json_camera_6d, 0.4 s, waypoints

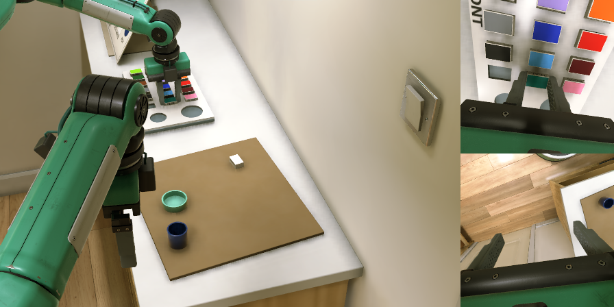R -145 105 912, 1 79 62, -13 -61 78, 110. L -161 -147 1712, 1 78 62, 95 -19 23, 33. Camera 974, -1 -79 -62
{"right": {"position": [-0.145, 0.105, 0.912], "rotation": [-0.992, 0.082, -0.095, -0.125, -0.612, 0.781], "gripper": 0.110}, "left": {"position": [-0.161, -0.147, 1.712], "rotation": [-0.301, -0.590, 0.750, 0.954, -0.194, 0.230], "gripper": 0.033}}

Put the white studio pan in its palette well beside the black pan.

{"right": {"position": [-0.144, 0.105, 0.912], "rotation": [-0.992, 0.083, -0.094, -0.125, -0.613, 0.780], "gripper": 0.110}, "left": {"position": [-0.161, -0.149, 1.710], "rotation": [-0.300, -0.590, 0.750, 0.954, -0.193, 0.231], "gripper": 0.048}}
